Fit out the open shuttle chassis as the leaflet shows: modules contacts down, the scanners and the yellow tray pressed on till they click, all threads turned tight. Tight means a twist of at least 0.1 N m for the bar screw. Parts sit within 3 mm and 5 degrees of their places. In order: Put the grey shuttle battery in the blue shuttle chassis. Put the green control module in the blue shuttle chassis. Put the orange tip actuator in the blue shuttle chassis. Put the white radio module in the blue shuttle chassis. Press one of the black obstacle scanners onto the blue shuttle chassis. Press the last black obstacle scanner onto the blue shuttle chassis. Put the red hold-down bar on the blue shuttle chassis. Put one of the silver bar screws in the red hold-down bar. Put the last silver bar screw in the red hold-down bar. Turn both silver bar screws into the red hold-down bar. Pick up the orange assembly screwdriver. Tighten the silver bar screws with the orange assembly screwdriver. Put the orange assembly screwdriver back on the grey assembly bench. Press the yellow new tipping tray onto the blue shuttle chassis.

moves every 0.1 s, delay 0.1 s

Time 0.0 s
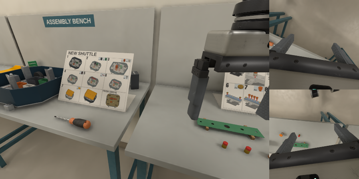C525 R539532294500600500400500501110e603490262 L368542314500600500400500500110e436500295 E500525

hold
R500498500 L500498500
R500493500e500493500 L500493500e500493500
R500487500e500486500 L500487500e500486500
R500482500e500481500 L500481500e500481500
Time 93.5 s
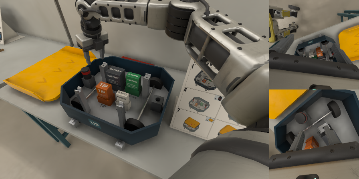C544 R462573374485597516573500568058e539521336 L423523284500600500448500585110e389495227 E468545

R554486496496503496500
R555488497496503496500
R555489497496503497500
R555491496496503497500
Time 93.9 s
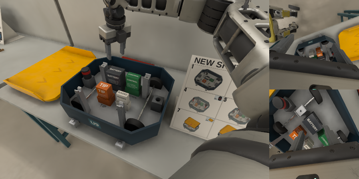C544 R483568373489599512576500565058e554519335 L423523284500600500448500585110e389495227 E468545

R555493496496503496500
R555495497496503496500
R556497497496503497500
R556499496496503497500
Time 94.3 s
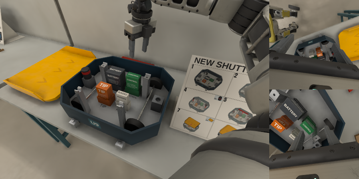C544 R510564371495600507579500561058e577520329 L423523284500600500448500585110e389495227 E468545

R556500496496503497500e533503483
R555500497496503497500e532504481
R555501497496503497500e529507481
R555504496496503497500
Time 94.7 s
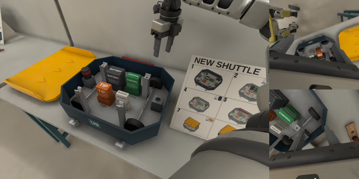C544 R535564369499600501582500557058e591522321 L423523284500600500448500585110e389496227 E468545

R555506496496503497500
R554509496496503497500
R553513497496503497500
R552517497496503497500
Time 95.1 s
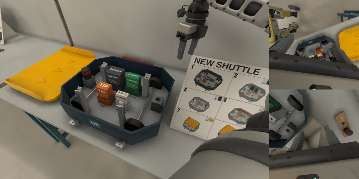C544 R559568367502600495585500553058e601527312 L423523284500600500448500585110e389496227 E468545

R551521497496503497500
R549524496496503497500
R548526497496503497500
R546529497496503497500
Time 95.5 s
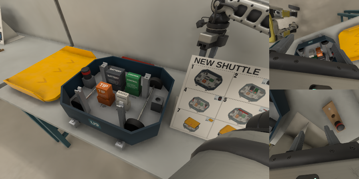C544 R582577365506599489587500549058e607530305 L423523284500600500448500585110e389495227 E468545

R545530497496503498500
R545530497497503498500
R544529497497503498500
R541528497497503498500
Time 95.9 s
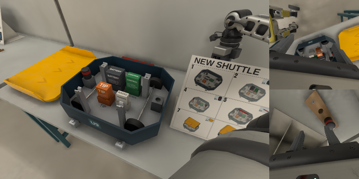C544 R602591364508598482589501545058e608531302 L423523284500600500448500585110e389495227 E468545

R533523498497502498500
R522515499498501498500
R513508500
hold
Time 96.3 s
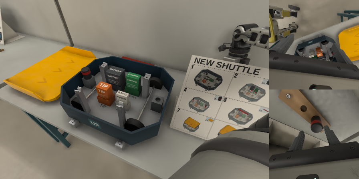C544 R615600363510597478590501543058e607532304 L423523284500600500448500585110e389495227 E468545

R501501500
hold
hold
R501505498500501500500
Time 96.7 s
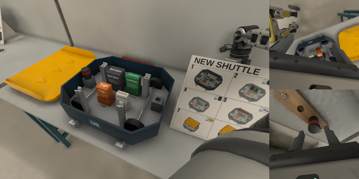C544 R616600363510597478590500543058e607532304 L423523284500600500448500585110e389495227 E468545

R502512497
R502518496
R502520496
R502517496
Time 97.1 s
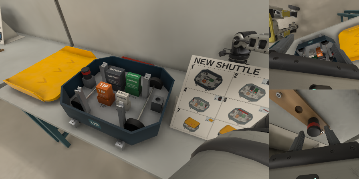C544 R616607361510597478591500542058e607532304 L423523284500600500448500585110e389495227 E468545

R501512497
R500506499
hold
hold
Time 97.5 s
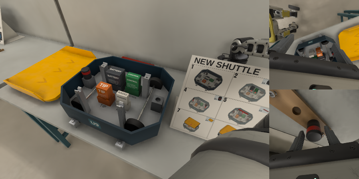C544 R617611360510597478591500542058e607532305 L423523284500600500448500585110e389495227 E468545

R500499500500500500466
hold
R500500500
hold
R500499500
R500493500
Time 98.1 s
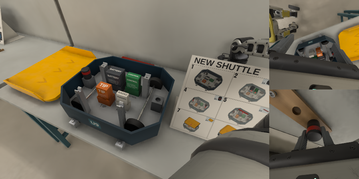C544 R617610360510597478591500542039e607532305 L423523284500600500448500585110e389495227 E468545

R499484500
R496476501
R492471501501500501500
R478468504503498503500
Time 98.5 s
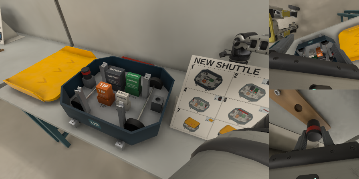C544 R615602361510597479591500542039e609532302 L423523284500600500448500585110e389495227 E468545

R465468506504497504500
R457469506505497505500
R455470506505497506500
R456470507505496506500
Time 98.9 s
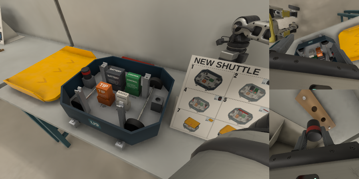C544 R600588363504599486589503546039e610531300 L423523284500600500448500585110e389495227 E468545

R455471508505496506500
R455470507505496506500
R455470506504496506500
R455471506504496505500
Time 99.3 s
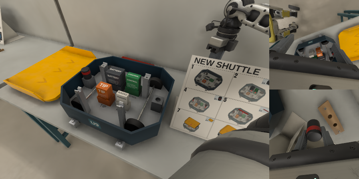C544 R583577366497600493586506551039e608530302 L423523284500600500448500585110e389495227 E468545

R454473504504495504500
R452477500503493502500
R453482496502492499500
R456491491500490494500e480491520
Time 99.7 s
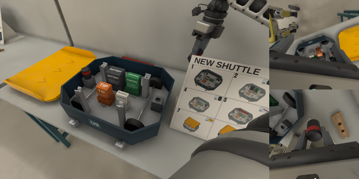C544 R559564367493600499580507560039e601528311 L423523284500600500448500585110e389495227 E468545

R460499486498489490500
R468507482498488487500
R475515479497488487500
R476520474496487489500
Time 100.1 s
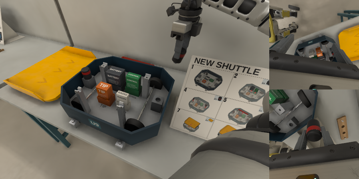C544 R545564362507600497570497571039e595525318 L423523284500600500448500585110e389496227 E468545

R475523469496486491500
R475526465496486494500
R476527464495487498500e488504508
R480527466494489500500e491503506
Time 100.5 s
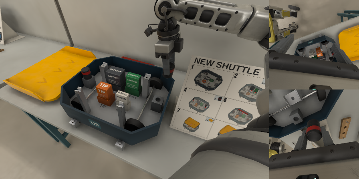C544 R532576347523597494551493586039e586527324 L423523284500600500448500585110e389495227 E468545

R484525471494492501500
R490519482496495502500
R496513493
R500507499
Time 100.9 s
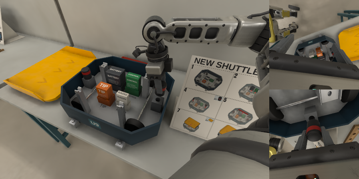C544 R526586337522597490541500591039e584529326 L423523284500600500448500585110e389496227 E468545

R500503500
hold
hold
hold
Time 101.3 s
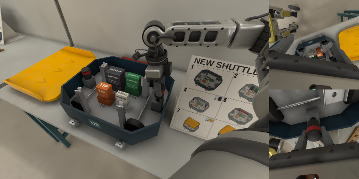C544 R526587336522597490542500591039e584529326 L423523284500600500448500585110e389496227 E468545

R500503501
R501507501
R501509500
R500509500
R500509500499499499500
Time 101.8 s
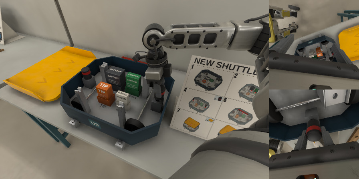C544 R526590337522597490542500591039e584530326 L423523284500600500448500585110e389496227 E468545

R500509500
R500509500500500500500
R500509500
R501510500
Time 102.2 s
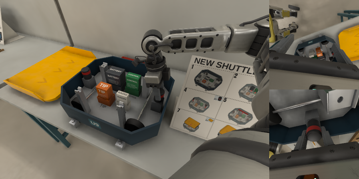C544 R526593337523597489541500591039e584531326 L423523284500600500448500585110e389496227 E468545

R501512500
R500512501
hold
hold
hold
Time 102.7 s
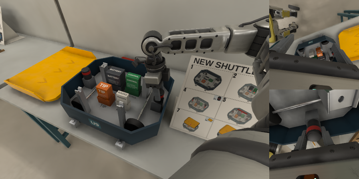C544 R526594337522597490541500591039e583532327 L423523284500600501448500585110e388496228 E468545

R501507501
R500503501
R500500501
R500498501
R500497501
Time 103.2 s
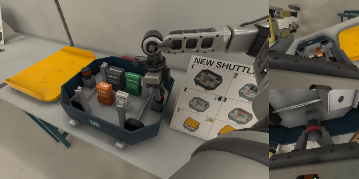C544 R526594337522597490541500591039e584531326 L423523284500600500448500585110e389496227 E468545

hold
hold
R500500500
hold
hold
hold
R500500500500500500513
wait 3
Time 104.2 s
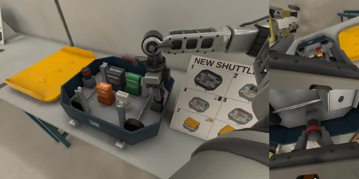C544 R526594336522597490541500591039e584531326 L423523284500600500448500585110e389496227 E468545

hold
hold
R500497500
R500489500
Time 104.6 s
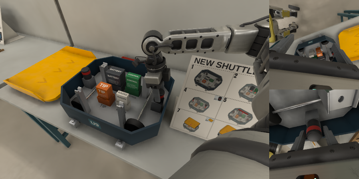C544 R526594336522597490541500591052e584531326 L423523284500600500448500585110e389496227 E468545

R501479501
R501472503500501501500
R505469508502502502500
R515471519505504505500
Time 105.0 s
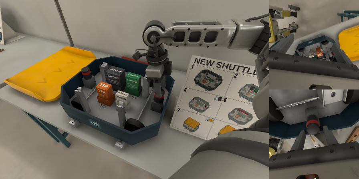C544 R527584338521597490542500591052e586528325 L423523284500600500448500585110e389496227 E468545

R523474529508507508491
R527477534510509510500
R528479536511509510500
R530480537511509509500
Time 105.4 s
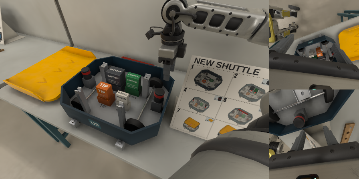C544 R537572350508600501552495585052e597528316 L423523284500600500448500585110e389496227 E468545

R532482537512509508500
R533484537512510508500
R535487536513510508500
R538492535513510508500
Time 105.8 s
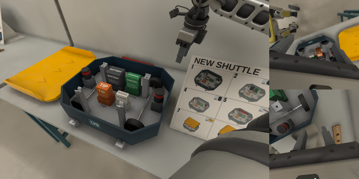C544 R551564367496598519565488575043e605529307 L423523284500600500448500585110e389496227 E468545

R540498532513511507500
R542505528514512507500
R542510521514512506500e516509472 Le500500499
R539514513513511505500
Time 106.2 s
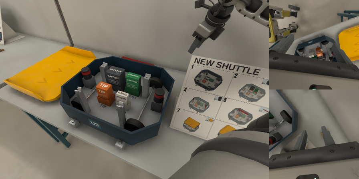C544 R570564380491591539578482559043e612531296 L423523284500600500448500585110e389495227 E468545

R531515507511508505500
R521513502507505503500
R511507500504503501500
R504503500
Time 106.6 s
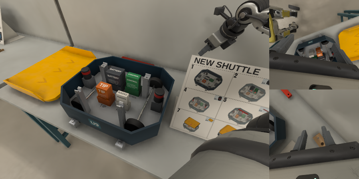C544 R582570382491585553585479548043e616533287 L423523284500600500448500585110e389495227 E468545

hold
hold
hold
hold
B500500503
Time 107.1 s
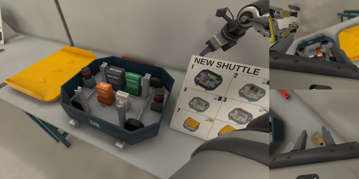C544 R583570382491584553586479547043e616533287 L423523284500600500448500585110e389495227 E468545

B500500512
B500500527
R499500500 L499500499 B500500542
R498500500 B500500554
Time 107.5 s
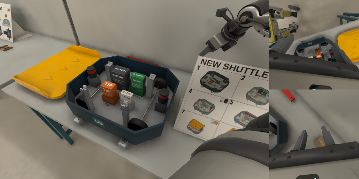C544 R582570382491584553586479547043e616533287 L423523284500600500448500585110e389495227 E468545

R498500500 B500500563
B500500568
B500500569
R500500500 B500500565
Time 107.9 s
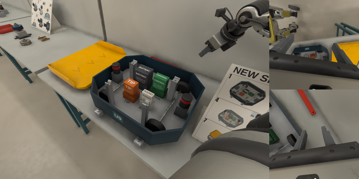C544 R582570382491584553586479547043e616533288 L423523284500600500448500585110e389495227 E468545

B500500558
R501500500 L500500500 B500500548
B500500535
B500500519
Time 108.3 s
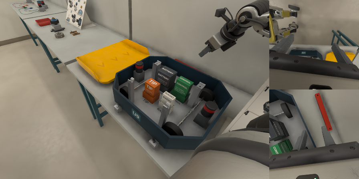C544 R582570383492584553586479547043e616533288 L423523284500600500448500585110e389495227 E468545

R502500500 L501500501
R502500499
hold
hold
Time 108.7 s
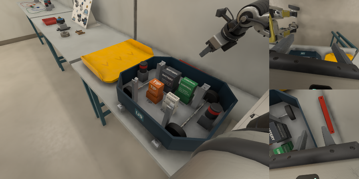C544 R582570382491584553586479547043e616533287 L423523284500600500448500585110e389495227 E468545

hold
R503505503
R508510507499500499500
R513518512498500498500
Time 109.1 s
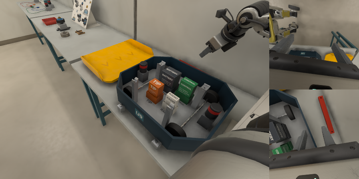C544 R584572384492585553585479547043e615533288 L423523284500600500448500585110e389495227 E468545

R516524517498500498500
R518527519498500498500
R520527519498500498500
R520527518498500498500
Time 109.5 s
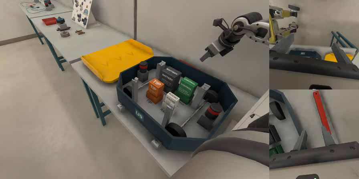C544 R592584392494587549585478548043e613532294 L423523284500600500448500585110e389495227 E468545

R519527518498501497500
R518525517498501497500
R516522516498500498500
R512516511499500498500
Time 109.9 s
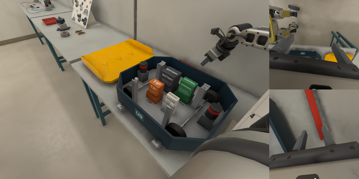C544 R599594398498588547584477549043e609531301 L423523284500600500448500585110e389495227 E468545

R507509506
R504504503
hold
R500501500499500500500
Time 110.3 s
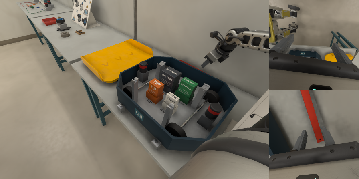C544 R602598401499589546584476549043e606532305 L423523284500600500448500585110e389495227 E468545

R500500500
hold
hold
R500507504
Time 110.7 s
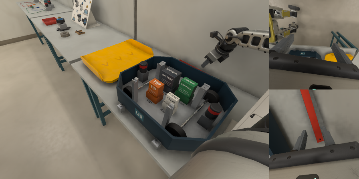C544 R602598401499589545584476549043e606532306 L423523284500600500448500585110e389495227 E468545

R500516508
R499526513
R499533517
R500532517501500500500
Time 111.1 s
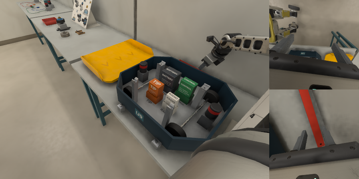C544 R602609406498589545584477549043e599534314 L423523284500600500448500585110e389495227 E468545

R500526514
R500518510
R500512507
hold
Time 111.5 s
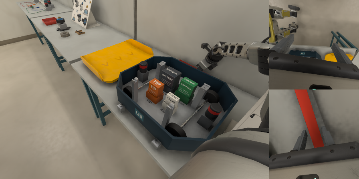C544 R602617411498589546584476549043e592540320 L423523284500600500448500585110e389495227 E468545

R500501501
hold
hold
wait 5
R501500500500500500471
